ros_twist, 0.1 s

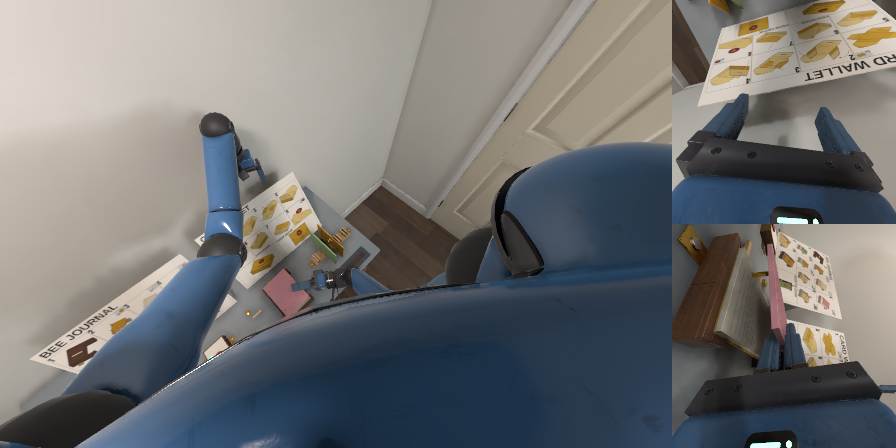R 315 55 75, 19 98 -11, -6 12 99, 9. L 642 81 337, 0 0 -100, 0 100 0, 94. Base. Camera 90 -23 951, 43 -17 -89, -37 -93 0

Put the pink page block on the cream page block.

right_twist: {linear: {x: -0.009, y: 0.001, z: -0.047}, angular: {x: -0.10, y: -0.04, z: 0.02}}
right_gripper: {position: 0.000}
left_twist: {linear: {x: 0.000, y: 0.000, z: 0.000}, angular: {x: 0.00, y: 0.00, z: 0.00}}
left_gripper: {position: 0.094}
cmd_vel: {linear: {x: 0.000, y: 0.000}, angular: {z: 0.00}}
